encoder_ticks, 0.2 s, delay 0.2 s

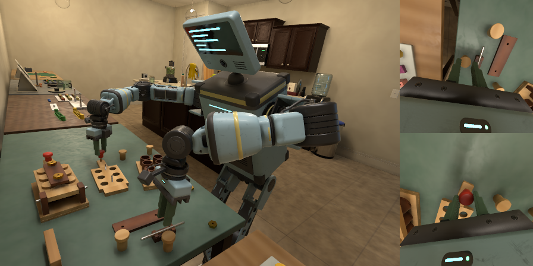R joints 114 53 -100 84 -89 80 -91, 555 -366 69, 0 0 -100, -84 -54 0, 32. L joints 132 38 -117 91 -81 68 45, 574 232 122, 14 -2 -99, -9 -100 0, 24. Torso joints 435. Base. Camera 831 620 512, -64 -71 -31, -76 64 10
3345,2648,911,3009,1036,2964,1016,32,3547,2482,712,3088,1124,2826,2556,24,435,0,0,2048

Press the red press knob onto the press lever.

3337,2647,909,3006,1032,2955,1016,0,3547,2482,712,3088,1124,2826,2556,24,435,0,0,2048
